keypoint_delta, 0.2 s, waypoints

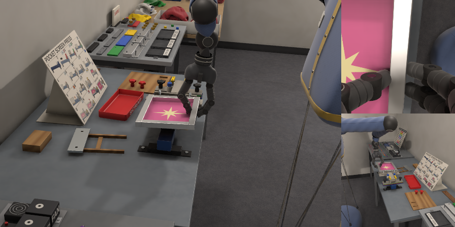R 121 668 1486, -8 100 1, 99 8 -13, 16, tips 0 -20 177, 15 18 177, -15 18 177. Base. Camera 801, 2 42 91, 100 -5 0

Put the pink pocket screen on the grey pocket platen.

R499503502515502498485499502t500534480i500477491m500477491 B500500500
